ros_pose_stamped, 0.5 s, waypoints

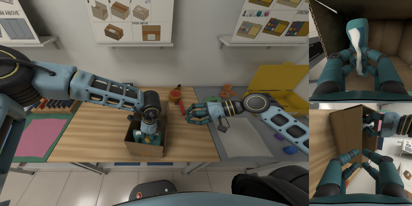R 365 -207 252, 26 78 -57, 18 54 82, 5, tips 19 -10 131, 19 11 131, -19 11 131, -19 -10 131. L 352 -20 168, 2 6 -100, 95 -32 -1, 1, tips 19 6 131, 19 -11 132, -19 -11 132, -19 7 131. Base. Head -9 49. Camera 130 -14 643, 65 -10 -75, -15 -99 0
right_pose: {position: {x: 0.3648, y: -0.2072, z: 0.2519}, orientation: {x: 0.143, y: 0.875, z: 0.456, w: 0.076}}
right_gripper: {position: 0.0047}
right_thumb: {thumb_x: 0.0186, thumb_y: -0.0103, thumb_z: 0.1313}
right_index: {index_x: 0.0186, index_y: 0.0106, index_z: 0.1310}
right_middle: {middle_x: -0.0186, middle_y: 0.0106, middle_z: 0.1312}
right_ring: {ring_x: -0.0186, ring_y: -0.0104, ring_z: 0.1309}
left_pose: {position: {x: 0.3517, y: -0.0195, z: 0.1681}, orientation: {x: -0.812, y: -0.582, z: -0.025, w: 0.021}}
left_gripper: {position: 0.0009}
left_thumb: {thumb_x: 0.0195, thumb_y: 0.0057, thumb_z: 0.1307}
left_index: {index_x: 0.0186, index_y: -0.0114, index_z: 0.1321}
left_middle: {middle_x: -0.0186, middle_y: -0.0115, middle_z: 0.1315}
left_ring: {ring_x: -0.0186, ring_y: 0.0070, ring_z: 0.1309}
base: {forward: 0.0000, left: 0.0000, turn_left: 0.000}
head: {pan: -0.151, tilt: 0.851}

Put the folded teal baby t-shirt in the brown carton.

right_pose: {position: {x: 0.3651, y: -0.2072, z: 0.2518}, orientation: {x: 0.143, y: 0.876, z: 0.455, w: 0.076}}
right_gripper: {position: 0.0044}
right_index: {index_x: 0.0186, index_y: 0.0110, index_z: 0.1313}
right_middle: {middle_x: -0.0186, middle_y: 0.0109, middle_z: 0.1312}
right_ring: {ring_x: -0.0186, ring_y: -0.0107, ring_z: 0.1305}
left_pose: {position: {x: 0.4580, y: -0.0551, z: 0.0846}, orientation: {x: -0.813, y: -0.582, z: -0.025, w: 0.021}}
left_gripper: {position: 0.0000}
left_thumb: {thumb_x: 0.0185, thumb_y: -0.0209, thumb_z: 0.1134}
left_index: {index_x: 0.0186, index_y: 0.0297, index_z: 0.1022}
left_middle: {middle_x: -0.0186, middle_y: 0.0276, middle_z: 0.1033}
left_ring: {ring_x: -0.0186, ring_y: -0.0294, ring_z: 0.1032}
base: {forward: 0.0001, left: 0.0000, turn_left: 0.000}
